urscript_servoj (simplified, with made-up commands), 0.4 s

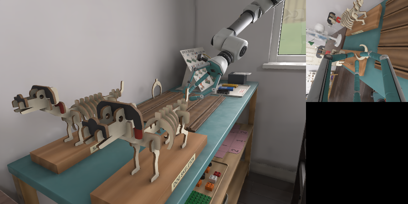R joints 82 103 -123 129 -141 0 24, 384 -270 142, 71 47 -52, -44 -28 -85, 23, tips 0 -18 200, 16 9 200, -16 9 200. Torso joints 458. Base. Camera 471 459 342, 6 -95 -29, -100 -4 -5
servoj([1.4355, 1.7918, -2.1421, 2.2509, -2.4597, 0.0033, 0.4258])
rq_move(222)
set_thumb([0.000, -0.018, 0.200])
set_index([0.016, 0.009, 0.200])
set_middle([-0.016, 0.009, 0.200])
set_torso([0.458])
set_base([0.000, 0.000, 0.0000])

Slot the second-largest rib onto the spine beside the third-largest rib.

servoj([1.6103, 1.6554, -2.5375, 2.0312, -2.2142, -0.3576, 0.0838])
set_base([0.000, 0.000, -0.0002])
